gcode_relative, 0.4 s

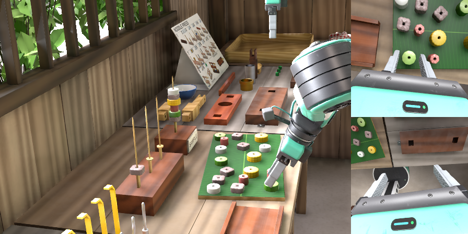R 471 -381 310, 0 0 -100, 0 -100 0, 110. L 475 153 46, 49 -6 -87, -13 -99 0, 47. Camera 476 1330 608, 18 -93 -32, -98 -17 -6

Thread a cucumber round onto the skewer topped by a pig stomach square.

T1 G91 G1 X0.1 Y0.1 Z0.0
T2 G91 G1 X0.8 Y0.5 Z-13.0
